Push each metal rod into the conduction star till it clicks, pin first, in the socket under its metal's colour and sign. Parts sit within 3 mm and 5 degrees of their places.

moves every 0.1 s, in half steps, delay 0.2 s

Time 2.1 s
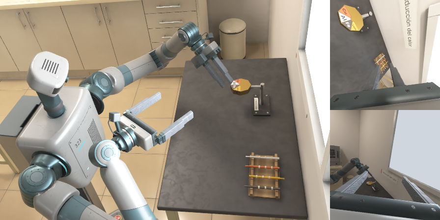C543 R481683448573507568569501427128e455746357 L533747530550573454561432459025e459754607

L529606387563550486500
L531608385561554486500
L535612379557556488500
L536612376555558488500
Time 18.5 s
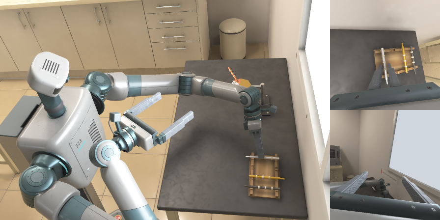C543 R482683448572507569569501427128e455745357 L559809487512589457481459411020e485763569

hold
hold
L497498499500500500480
hold
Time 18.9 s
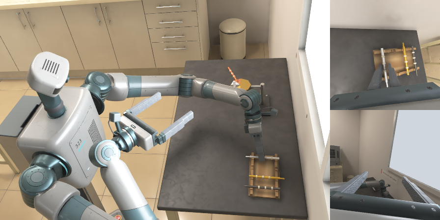C543 R482683448572507569569501427128e455745357 L559810486512589457481459411020e485764568

hold
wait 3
L497482499
L496464501
L493430505498496501500
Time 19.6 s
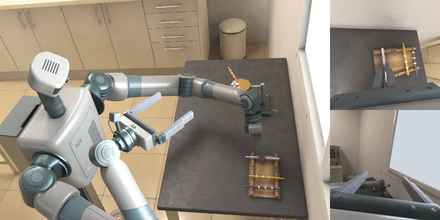C543 R482683448572507569569501427128e455745357 L559810486512589457481459411009e485764568

L488404513495490504500
L477388532489478510500
L462390554483462519500e481466564
L445410584477442530500
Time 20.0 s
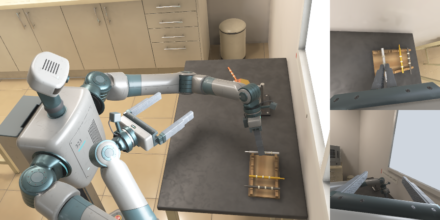C543 R482683448572507569569501427128e455745357 L558798488513589456486457411009e486760571

L433436607472426540500
L425462627471416549500
L424480636472412557500
L424492642476410564500
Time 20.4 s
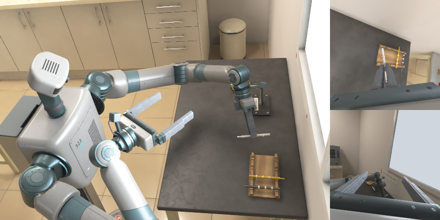C543 R482683448572507569569501427128e455745357 L549786503514585449526447420009e476757588

L427496646480410569500
L430498649488412572500
L436498651496412576500
L441500653503412578500
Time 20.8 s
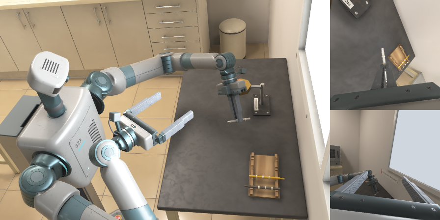C543 R482683449572507569569501427128e455746357 L537785526511583445577458452009e461752607

L443500655512412579500
L448500655518412579500
L450500656526412578500
L455500657534414575500
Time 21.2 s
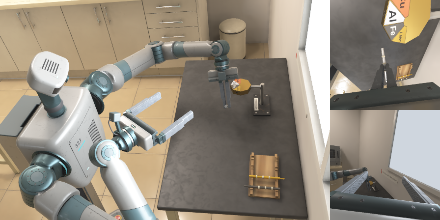C543 R482683449572507569569501427128e454746357 L529786551500587450600498496009e451743616

L460500653542416574500
L468500648551418569500
L478498638555424565500e551480471
L489498617554434555500e556474467
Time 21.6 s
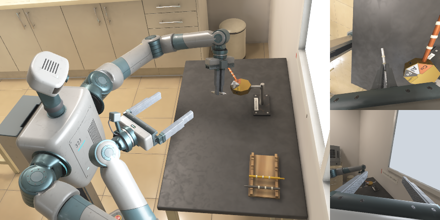C543 R482683449572507569569501427128e454746357 L522786575483592464583533544009e452738617

L497496591548448544500e558462466
L505494556534466528500e547470470
L508494529523480515500e539472477
L508494510
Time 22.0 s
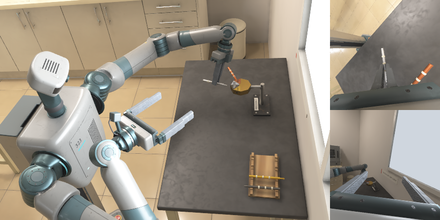C543 R482683448573507568569501427128e454746357 L522786592466592479554537576009e459734613

L504496501
hold
L501498497
hold
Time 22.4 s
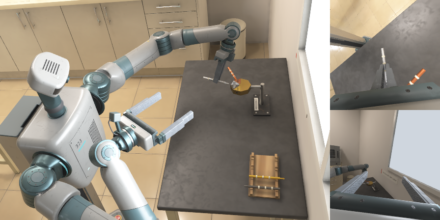C543 R482683448572507569569501427128e455745357 L523786593465592483550534580009e462731612

hold
hold
hold
L499496496e512494493
L502496495e512494491
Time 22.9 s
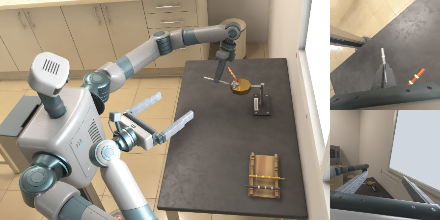C543 R482683448572507569569501427128e455746357 L523786593465592483550534580009e462731611

L507496491e515492488
L511498490500502500500e520494484
L511498490e520492484
L511498490e518492485
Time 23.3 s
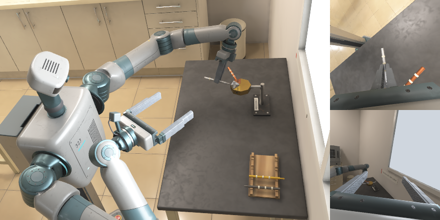C543 R482683449572507569569501427128e454746357 L525786592465592483550534580009e463730610

L509496490e519488487
L509496490e517490488
L507496491
L506496494
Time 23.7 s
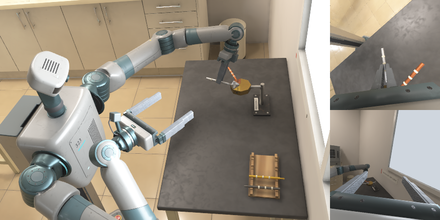C543 R482683449572507569569501427128e455746357 L527786591464592483550534579009e465728609

hold
hold
hold
hold
